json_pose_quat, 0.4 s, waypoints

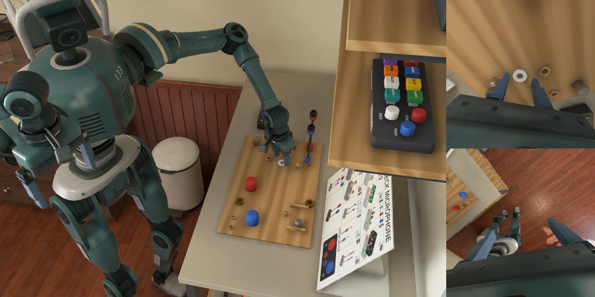R 321 -265 533, 0 0 -100, 0 -100 0, 110. L 394 447 36, 4 13 -99, -95 31 0, 45. Base. Camera 931 -518 1152, -46 55 -69, 80 59 -6
{"right": {"position": [0.321, -0.265, 0.533], "rotation": [0.001, -1.000, 0.000, 0.000], "gripper": 0.110}, "left": {"position": [0.394, 0.447, 0.036], "rotation": [0.056, -0.586, 0.807, 0.043], "gripper": 0.045}, "base": [0.000, 0.000, 0.000]}

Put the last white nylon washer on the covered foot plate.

{"left": {"position": [0.396, 0.448, 0.019], "rotation": [0.056, -0.585, 0.808, 0.042]}}
